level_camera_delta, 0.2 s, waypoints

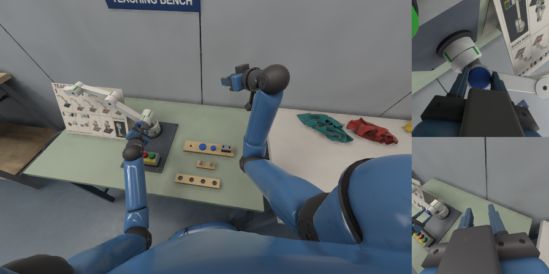R 90 319 526, -39 47 79, 88 -6 47, 36. L -352 600 512, -22 35 91, -70 -71 10, 50. Base. Camera 1507, 0 80 60, 100 0 0

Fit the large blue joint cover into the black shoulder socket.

L501500509500500500490
